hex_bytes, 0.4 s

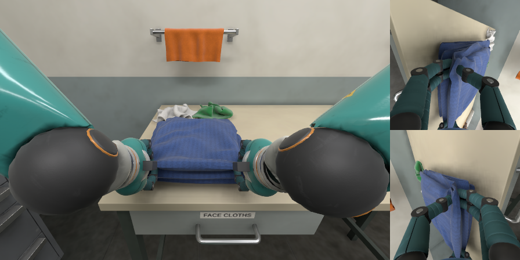R 109 232 293, 0 61 79, 0 79 -61, 3, tips 0 -10 143, 12 10 145, -12 11 146. L -105 232 295, 1 61 79, -1 -79 61, 3, tips 0 9 142, 12 -11 145, -12 -11 146. Base. Head 0 26. Camera 1074, 0 44 90, 100 0 0

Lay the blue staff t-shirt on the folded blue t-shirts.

7FE879788800800800FFF800800800800800800800800800803782791800800800FFF800800800800800800800800800800800800800800
